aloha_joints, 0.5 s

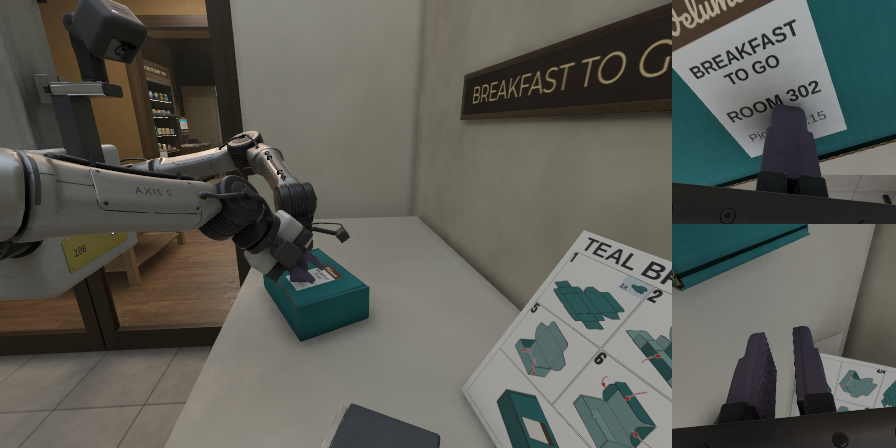R joints 123 52 -126 116 70 -39 -38, 575 -218 176, 64 29 -71, 65 29 71, 16. L joints 104 1 -111 76 109 -75 59, 545 -76 89, 0 0 -100, -19 -98 0, 0. Torso joints 198. Base. Camera 588 -704 408, 6 95 -30, 100 -7 -2
[1.821, 0.015, -1.929, 1.319, 1.911, -1.301, 1.023, 0.00, 2.154, 0.900, -2.198, 2.021, 1.214, -0.686, -0.658, 0.17, 0.198, 0.000, 0.000, 0.000]

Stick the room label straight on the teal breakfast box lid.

[1.900, 0.046, -1.902, 1.348, 1.968, -1.354, 1.014, 0.43, 2.125, 0.912, -2.135, 1.970, 1.283, -0.713, -0.754, 0.60, 0.199, 0.000, 0.000, 0.000]
